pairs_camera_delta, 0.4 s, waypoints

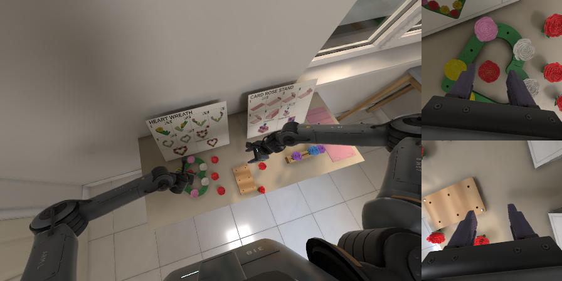R 218 88 805, -31 37 88, -9 -93 36, 57. L -117 182 806, 9 3 100, 97 23 -9, 56. Base. Camera 893, 0 -36 -93

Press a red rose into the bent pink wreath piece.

R: position x=+69 y=+18 z=-3 rotation rx=+0.1 ry=+1.4 rz=+2.5 | L: position x=-4 y=-3 z=+1 rotation rx=-0.3 ry=-0.3 rz=-0.5 | base forward=+0 left=+0 turn_left=+0.0
